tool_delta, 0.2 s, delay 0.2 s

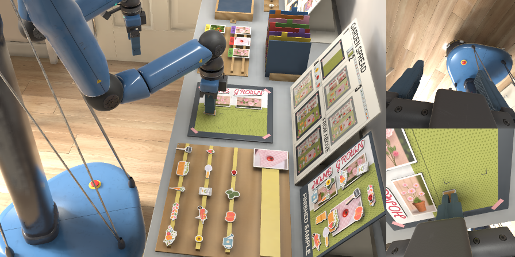R 50 930 1124, 0 100 0, -19 0 -98, 3. L -205 915 1457, 0 100 0, 23 0 -97, 94. Base. Camera 953, 0 67 74, 100 0 0

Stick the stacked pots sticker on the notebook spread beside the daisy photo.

R500500507500500500503 L500500500 B500500500
